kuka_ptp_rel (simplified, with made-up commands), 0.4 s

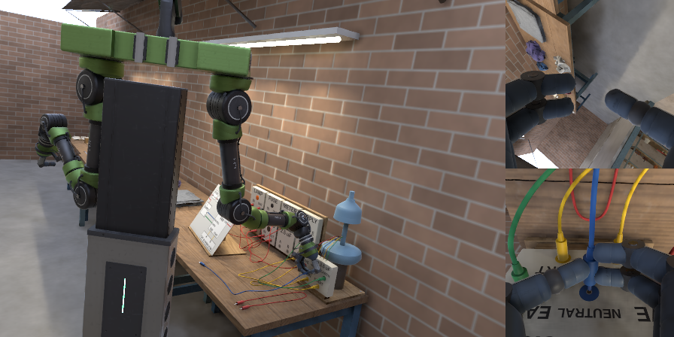R joints 52 6 77 -42 -75 -82, 304 -622 95, 10 -14 -99, 75 66 -2, 2, tips 0 -9 126, 12 11 130, -12 10 131. L joints 59 -4 139 0 -104 -90, 362 504 418, 75 -1 -66, -47 69 -55, 24, tips 0 21 130, 12 -20 131, -12 -20 130. Torso joints 822. Base. Camera -1217 -347 808, 98 1 -19, 4 -99 13

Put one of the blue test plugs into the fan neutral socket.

R: PTP_REL {A1 0.06, A2 1.66, A3 -2.10, A4 -0.08, A5 0.34, A6 0.25}
R: GRIP(0.0)
L: PTP_REL {A1 -0.12, A2 0.00, A3 0.01, A4 -0.09, A5 -0.01, A6 0.07}
L: GRIP(24.6)
